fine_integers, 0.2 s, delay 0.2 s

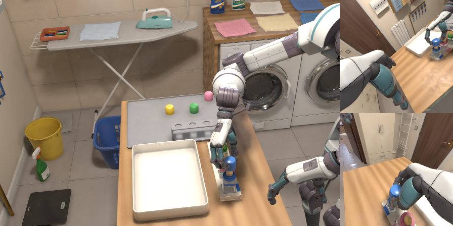R 617 -14 184, -15 37 -92, 93 36 -1, 40, tips 22 27 153, 34 88 154, 8 88 154. L 600 355 351, 0 1 -100, -87 50 0, 119, tips 21 14 152, 30 -130 154, 6 -130 154. Base. Camera 1194 942 1268, -27 -75 -60, -92 38 -6
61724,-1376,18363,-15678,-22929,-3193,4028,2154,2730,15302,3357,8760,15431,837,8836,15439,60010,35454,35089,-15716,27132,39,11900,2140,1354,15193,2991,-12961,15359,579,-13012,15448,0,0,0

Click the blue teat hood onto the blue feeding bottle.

61905,-1148,15611,-15674,-22961,-3322,2541,2361,5483,14606,3206,7469,15145,803,7447,15021,59931,35342,35194,-15707,27124,9,11900,2137,1351,15194,2994,-12958,15361,579,-13009,15449,0,2,1
